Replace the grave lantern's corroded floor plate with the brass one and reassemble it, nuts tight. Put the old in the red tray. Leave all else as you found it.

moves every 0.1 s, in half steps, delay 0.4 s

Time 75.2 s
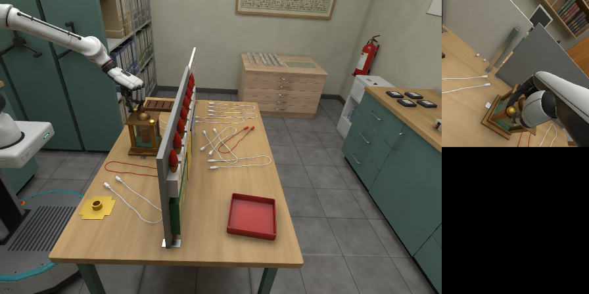C535 R404639523502600491600498499001t506550678i536581679m509563599r486558588l469557579e276542497

Rt514491500i488510500m500500501
Rt517492499i484508500
Rt512496499i488502500
Rt506504499i494494499
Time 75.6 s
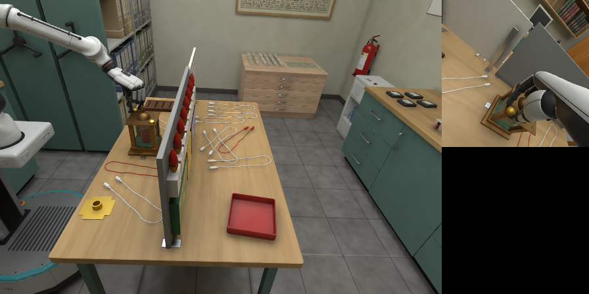C535 R404639523502600491600498499001t501550678i540582679m509563599r486558589l469557579e276542497

Rt502512498i499488498
Rt502515498i501486497
Rt499513497
Rt498513497i503488497
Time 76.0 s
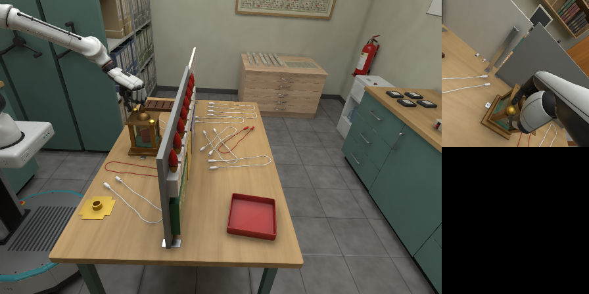C535 R404639523502600491600498499015t519541677i524592679m509563600r486558589l469557579e276542497

Rt497513497i504487497
Rt496514497i506487496
Rt496516497i506486496
Rt496517497i505486496
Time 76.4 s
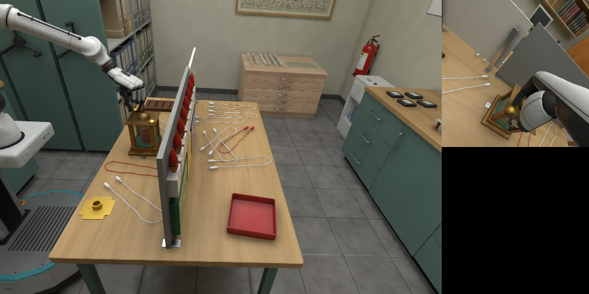C535 R404639523502600491600498500009t520544678i522587679m509563600r486558589l469557579e276542497

Rt498517498i503486497
Rt500517498i502486497
Rt502516498i500486496
Rt497503500i504499500
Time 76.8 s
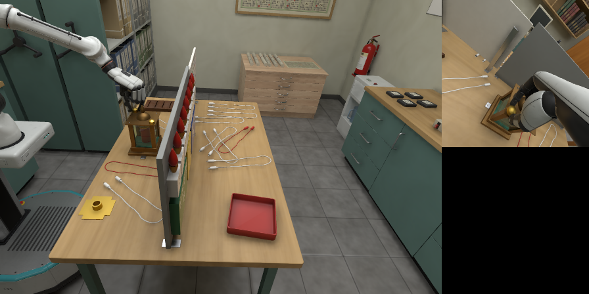C535 R404639523502600491600498499007t513546677i529585679m509563600r486558589l469557579e276542497

Rt495500500i505502500
Rt497498500i504504500
Rt502495500i498507500
Rt511491500i490509500
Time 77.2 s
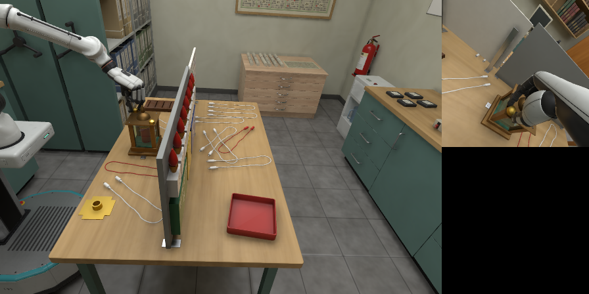C535 R404639523502600491600498499000t505551678i536580679m509563600r486558589l469557579e276542497

Rt516491499i484508500
Rt515494499i486504500
Rt509501499i492498499
Rt504509498i498490498
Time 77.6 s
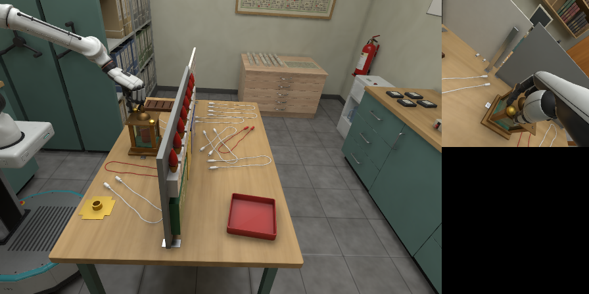C535 R404639523502600491600498499003t502549678i540584679m509563600r486558589l469557579e276542497

Rt502514498i501486498
Rt499513498i502487498
Rt498513498i502488497
Rt497513497i503488496
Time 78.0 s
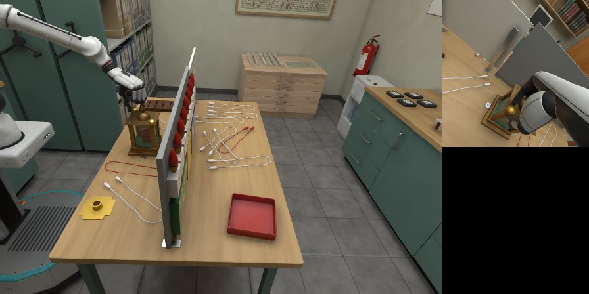C535 R404639523502600491600498499014t520541677i523591679m509563600r486558589l469557579e276542497

Rt497514497i505488496
Rt497515497i506487496
Rt497516497i506487496
Rt498517498i504486497
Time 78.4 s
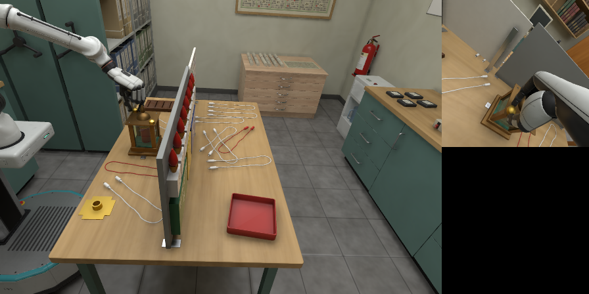C535 R404639523502600491600498499009t519544678i523587679m509563600r486558589l469557579e276542497

Rt499517498i502486497
Rt501517498i501486497
Rt496504500i503498500
Rt495501500i504501500
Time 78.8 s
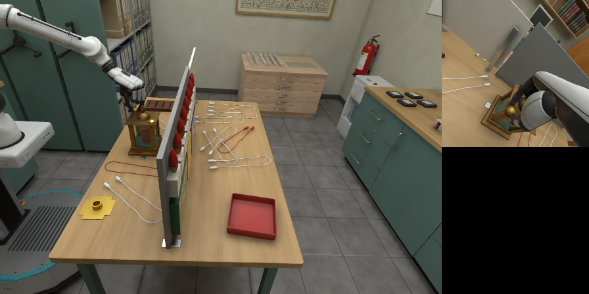C535 R404639523502600491600498499006t512546677i531584678m509563600r486558589l469557579e276542497

Rt496499499i504503500
Rt500496499i500505500
Rt507492500i493508500
Rt514490500i486509500
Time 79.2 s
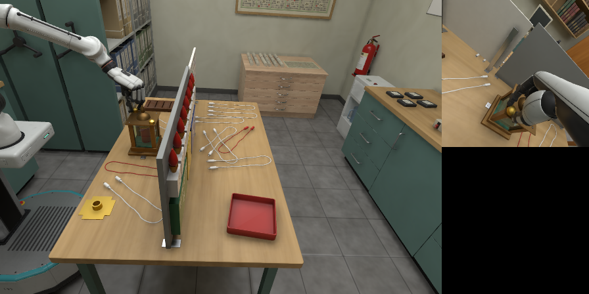C535 R404639523502600491600498499000t505551678i537579679m509563600r486558589l469557579e275542497

Rt517492500i485507500
Rt512498500i490501500
Rt506506499i496493499
Rt502513498i499487498
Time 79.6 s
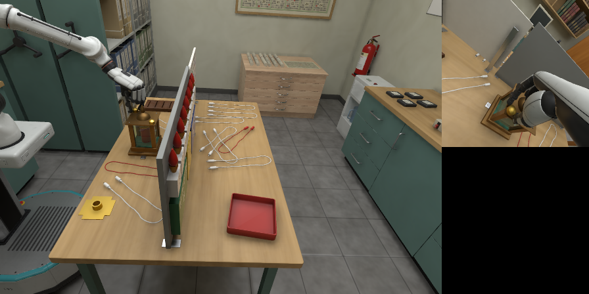C535 R404639523502600491600498499005t504548677i537585679m509563600r486558589l469557579e276542497

Rt502514497i501487497
Rt498513497i502488497
Rt497513497i503488497
Rt496514497i504488496
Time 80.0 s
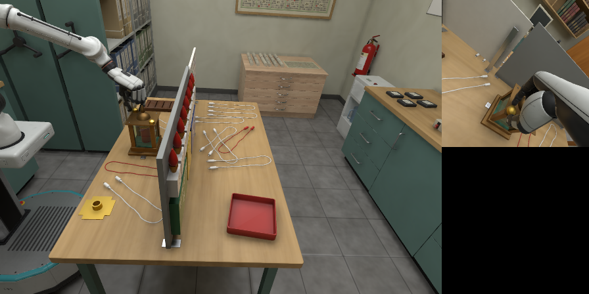C535 R404639523502600491600498499012t520542677i523589679m509563600r486558589l469557579e276542497

Rt496515497i505487496
Rt496516497i506487496
Rt497517498i506486497
Rt498517498i504486497
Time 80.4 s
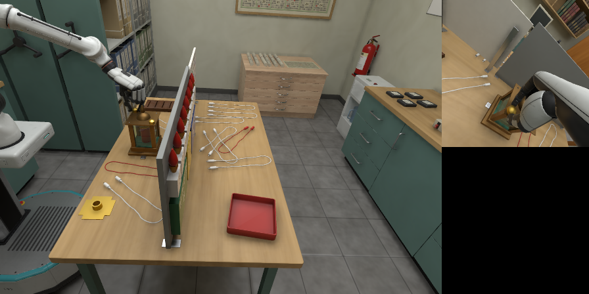C535 R404639523502600491600498499009t519544677i523587679m509563600r486558589l469557579e276542497

Rt500517498i502486497
Ri499487497
Rt496502499i504500500
Rt495500500i505503500
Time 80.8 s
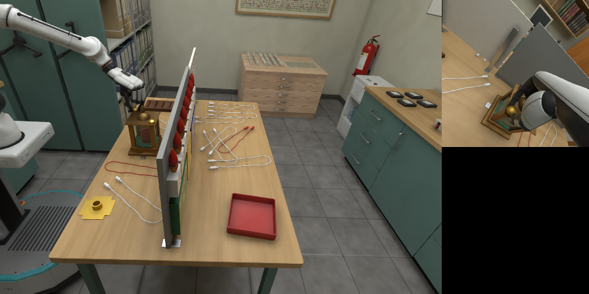C535 R404639523502600491600498499005t511547678i532584678m509563600r486558589l469557579e276542497

Rt497498500i503504500
Rt503494500i496507500
Rt512491500i489509500
Rt516491500i484508500
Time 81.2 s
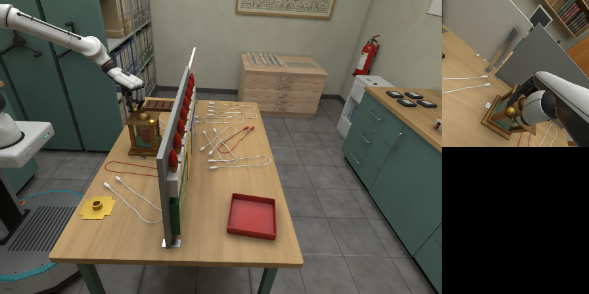C535 R404639523502600491600498499000t505551678i537580679m509563600r486558589l469557579e275542497

Rt514495500i487504500
Rt508503499i493496499
Rt504511498i499489498
Rt502515497i501486497
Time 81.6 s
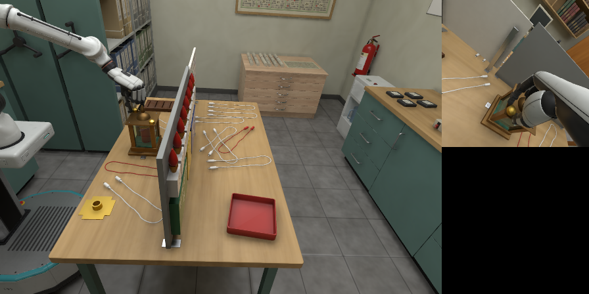C535 R404639523502600491600498499008t507546678i535587679m509563600r486558589l469557579e276542497

Rt499513497i502488497
Rt498513497i502488497
Rt497513497i504488497
Rt497514497i505487497
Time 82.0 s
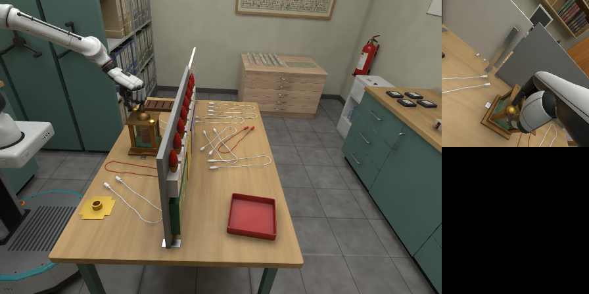C535 R404639523502600491600498499011t520543677i523588678m509563600r486558589l469557579e276542497

Rt496515497i505487496
Rt497516497i505486496
Rt497517498i504486497
Rt499518498i503486497
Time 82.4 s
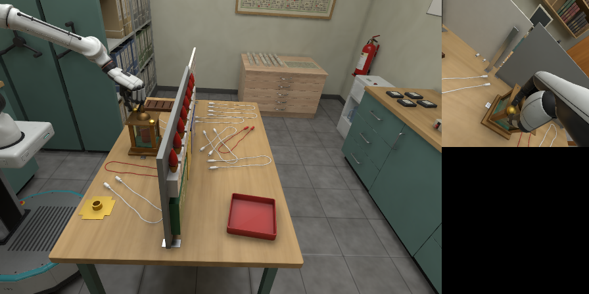C535 R404639523502600491600498499009t518544677i524586678m509563600r486558589l469557579e276542497

Rt501517498i501486497
Rt496504500i503499500
Rt495500500i504502500
Ri504504500
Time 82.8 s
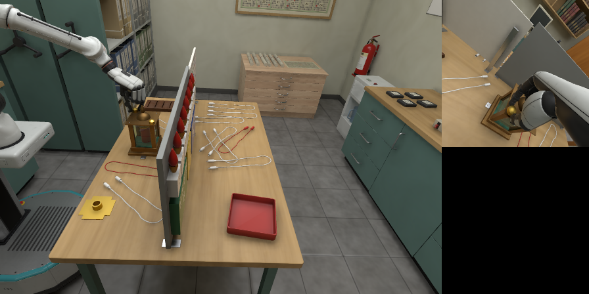C535 R404639523502600491600498499004t510547678i533583678m509563600r486558589l469557579e276542497

Rt501495500i499506500
Rt509492500i492509500
Rt515490500i485509500
Rt516493499i485506500
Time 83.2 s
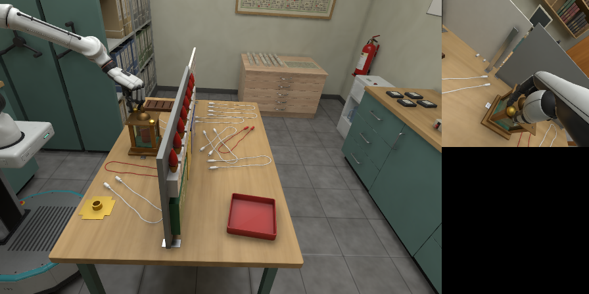C535 R404639523502600491600498499000t503551678i538580679m509563600r486558589l469557579e276542497

Rt510499499i490499499
Rt505508498i497491498
Rt502513498i500486498
Rt499514498i502487498
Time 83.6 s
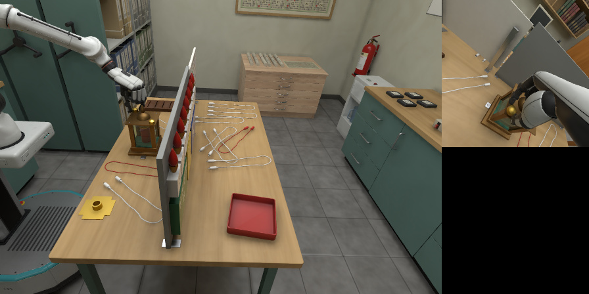C535 R404639523502600491600498499011t511544678i532590679m509563600r486558589l469557579e276542497

Ri502488497
Rt497513497i503488497
Rt497514497i505488497
Rt496515497i506487497
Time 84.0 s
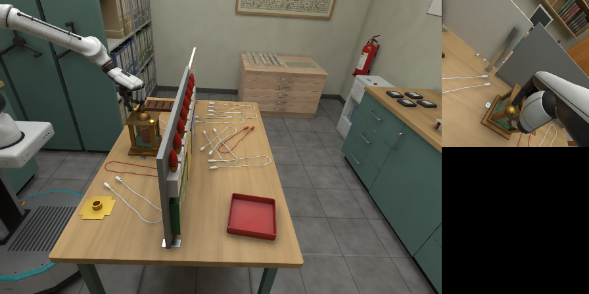C535 R404639523502600491600498499010t520544677i522587678m509563599r486558589l469557579e276542497

Rt496516497i505487496
Rt497517497i504486496
Rt499517497i503486496
Rt500517498i502486497
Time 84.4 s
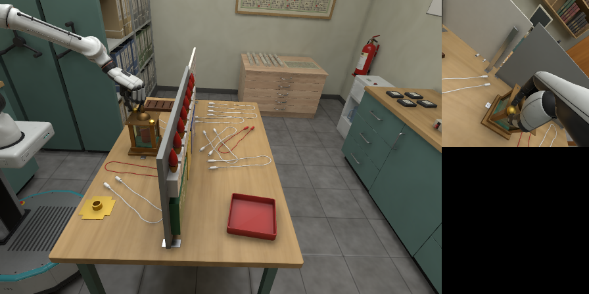C535 R404639523502600491600498499008t517545678i525586679m509563600r486558589l469557579e276542497

Rt496505500i504497500
Rt495502500i504500500
Rt495500500i504503500
Rt499497500i501504500
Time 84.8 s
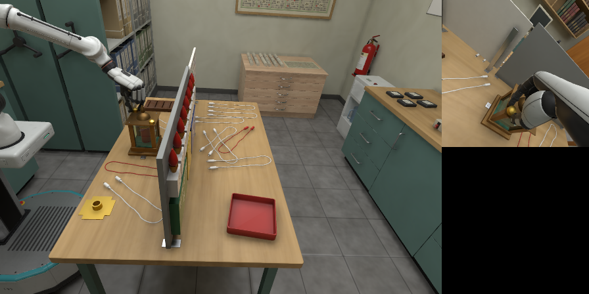C535 R404639523502600491600498499003t508548678i534582678m509563600r486558589l469557579e276542497

Rt506493500i495508500
Rt514492500i488509500
Rt517492499i484508500
Rt513496499i488502500
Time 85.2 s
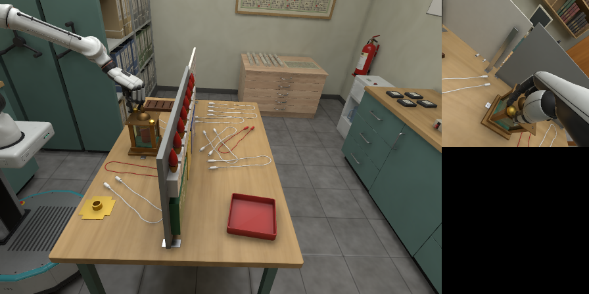C535 R404639523502600491600498499000t502550678i539581679m509563600r486558589l469557579e276542497

Rt507504499i494495499
Rt503511498i500488498
Rt501514497i501486497
Rt498513497i502488497
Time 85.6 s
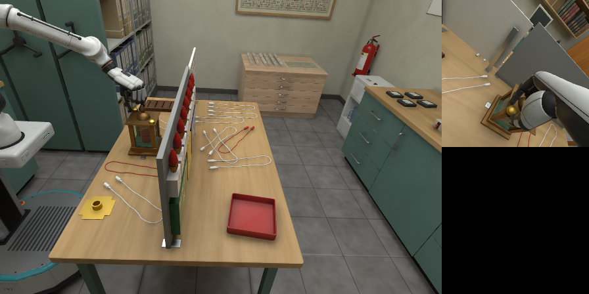C535 R404639523502600491600498499013t514543678i528591679m509563600r486558589l469557579e276542497

Rt497513497
Rt496513497i504488497
Rt496514498i505487497
Rt496515498i506487497
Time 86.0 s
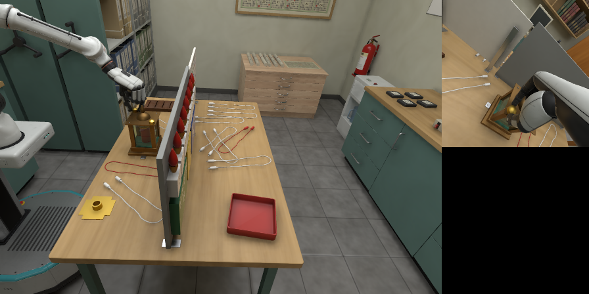C535 R404639523502600491600498499010t521544677i523587678m509563600r486558589l469557579e276542497

Rt497517498i506486497
Rt498517497i504486496
Rt500517497i502486496
Rt502516498i500487497
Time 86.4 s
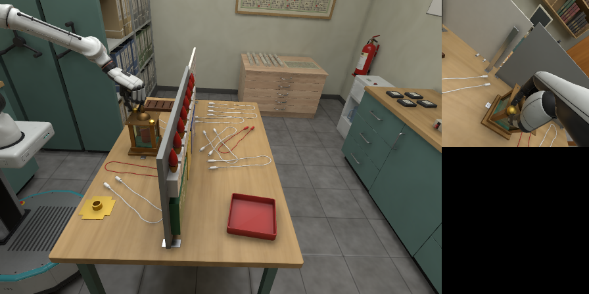C535 R404639523502600491600498499008t516545677i526586679m509563600r486558589l469557579e276542497

Rt496503500i503499500
Rt494500500i504502500
Rt496499499i503504500
Rt502495499i498507500
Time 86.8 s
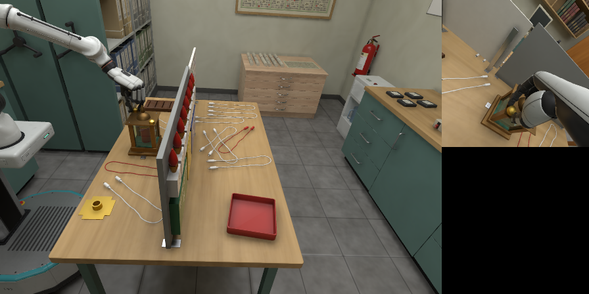C535 R404639523502600491600498499001t507549678i535581678m509563600r486558589l469557579e276542497

Rt511491500i491509500
Rt517490500i485509500
Rt515494500i486504500
Rt509501499i492498499
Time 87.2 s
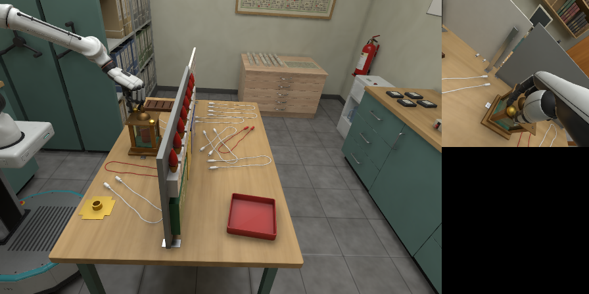C535 R404639523502600491600498499000t501550678i540582679m509563600r486558589l469557579e276542497

Rt504509498i498490498
Rt502514498i500486498
Rt499513498i501487498
Rt498513497i502488497
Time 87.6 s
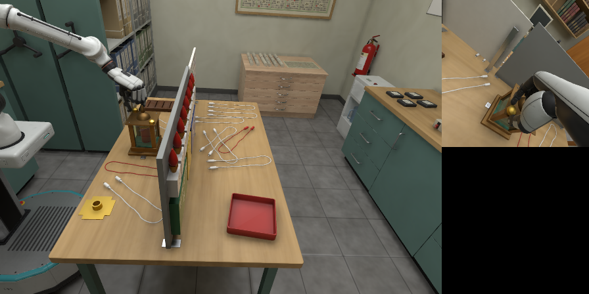C535 R404639523502600491600498499015t518541677i525592679m509563600r486558589l469557579e276542497

Rt497513497i504488496
Rt496514497i505488496
Rt496515497i506487496
Rt496516498i505487497
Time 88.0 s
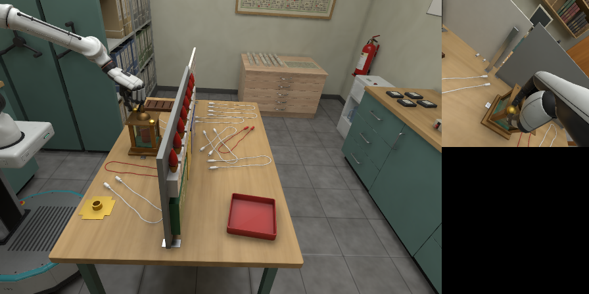C535 R404639523502600491600498500009t520544677i522587679m509563600r486558589l469557579e276542497

Rt497517498i504486497
Rt499517498i503486497
Rt501517498i501486497
Rt496504499i503498500
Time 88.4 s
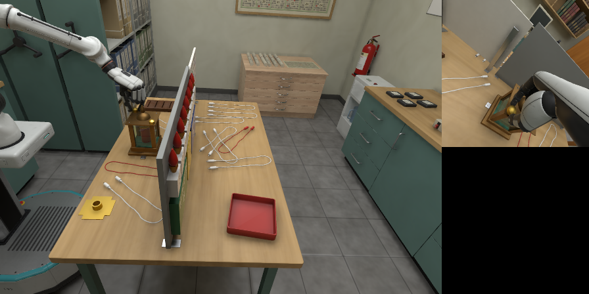C535 R404639523502600491600498499008t514545677i528585678m509563600r486558589l469557579e276542497

Rt495501499i504501500
Rt495500499i504503499
Rt500496500i500505500
Rt507492500i493508500
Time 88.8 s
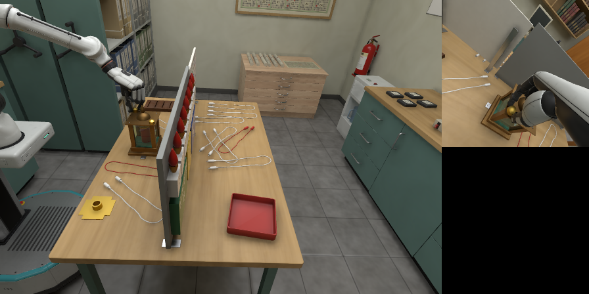C535 R404639523502600491600498499000t506550678i536580679m509563600r486558589l469557579e275542497

Rt515491500i486509500
Rt517492500i485507500
Rt512498500i490501500
Rt506506499i496493499
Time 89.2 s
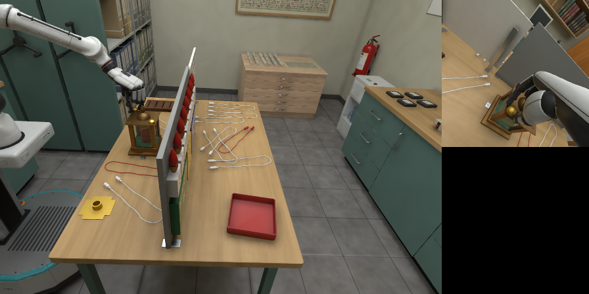C535 R404639523502600491600498499001t501550677i540582678m509563600r486558589l469557579e276542497

Rt502513498i500487498
Rt502514497i501487497
Rt498513497i502488497
Rt497513497i503488497
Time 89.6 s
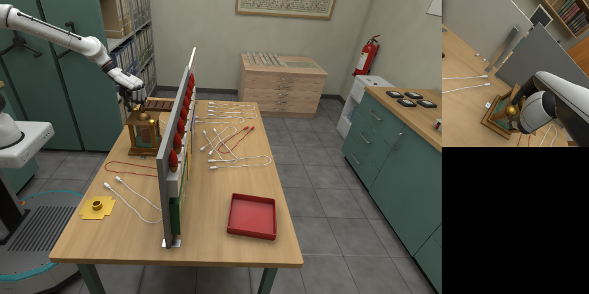C535 R404639523502600491600498499015t520541677i523592679m509563600r486558589l469557579e276542497

Rt496514497i504488497
Rt496514497i505487496
Rt496516497i505487496
Rt497517498i505486497
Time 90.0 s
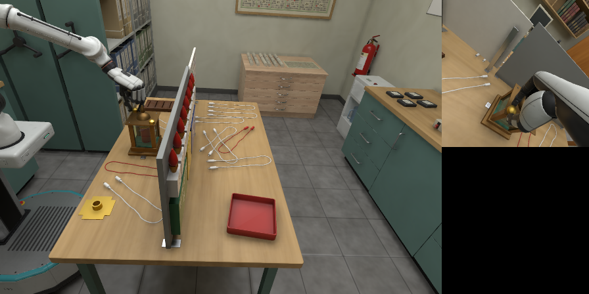C535 R404639523502600491600498499009t521544677i523587678m509563600r486558589l469557579e276542497

Rt498517498i504486497
Rt500517498i502486497
Rt501516497i499487496
Rt495503500i503500500
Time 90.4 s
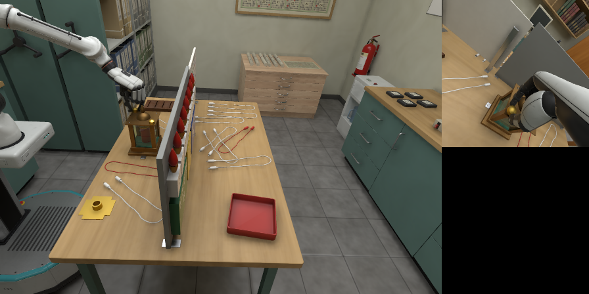C535 R404639523502600491600498499007t513546677i529585678m509563600r486558589l469557579e276542497

Rt495500500i505503500
Rt497498499i503504500
Rt504494499i497507500
Rt512491500i489509500
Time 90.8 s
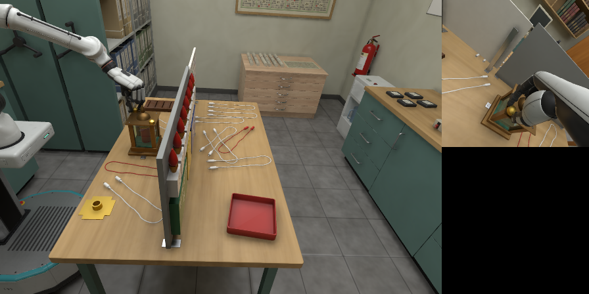C535 R404639523502600491600498499000t506550678i536580679m509563600r486558589l469557579e275542497

Rt516491500i484508500
Rt514495500i487503500
Rt508503499i493496499
Rt504510498i499489498
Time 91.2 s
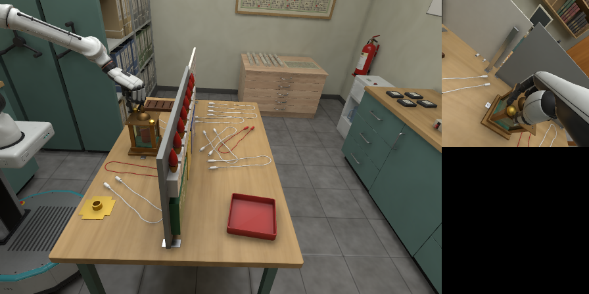C535 R404639523502600491600498499003t503549677i539584679m509563600r486558589l469557579e276542497

Rt502514497i501486497
Rt499513497i502488497
Rt498513497
Rt497513498i504488497
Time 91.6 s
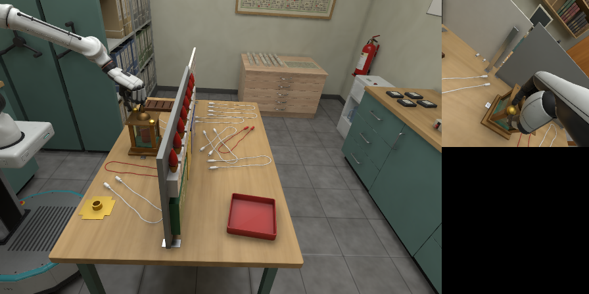C535 R404639523502600491600498499013t520542677i523590679m509563600r486558589l469557579e276542497

Rt496514498i505488497
Rt496515498i506487497
Rt497516497i505486496
Rt498517498i504486497
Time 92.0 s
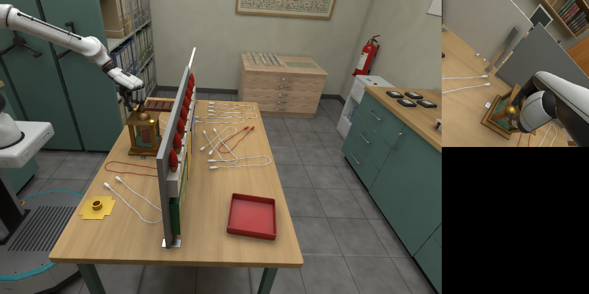C535 R404639523502600491600498499009t519544677i523587678m509563600r486558589l469557579e276542497

Rt499517498i502486497
Rt501517498i500486497
Rt496504499i503499500
Rt495500499i504502500
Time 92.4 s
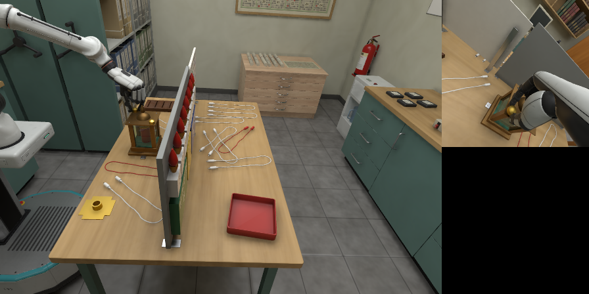C535 R404639523502600491600498499005t511547678i531584679m509563600r486558589l469557579e276542497

Rt496499499
Rt501495500i499506500
Rt509492500i492509500
Rt516491500i486509500
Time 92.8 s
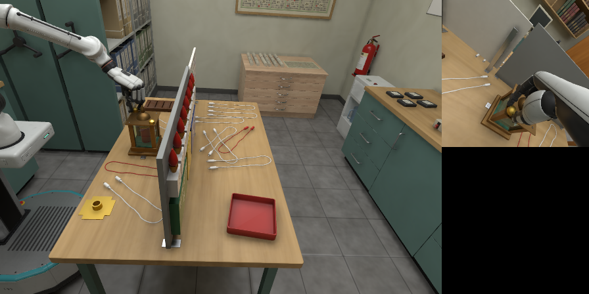C535 R404639523502600491600498499000t505551678i537580679m509563600r486558589l469557579e275542497

Rt516493500i485506500
Rt510499499i491499499
Rt505508499i497492499
Rt502514498i500486498
